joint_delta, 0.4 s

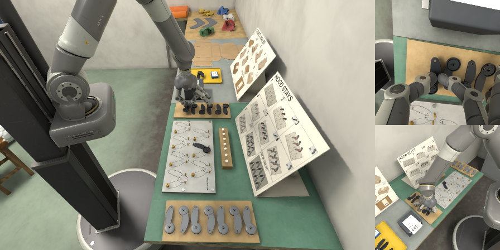R joints -11 34 9 118 -20 32 35, 507 151 852, 2 0 -100, 97 -23 2, 0, tips 0 -13 176, 30 116 165, 0 10 178, -30 111 167. Torso joints 771. Base. Camera 307 -674 1485, 16 71 -68, 96 -27 -6

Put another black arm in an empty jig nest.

R618456555525466528278499t500502499i500502498m500495498r500500500 B500500500
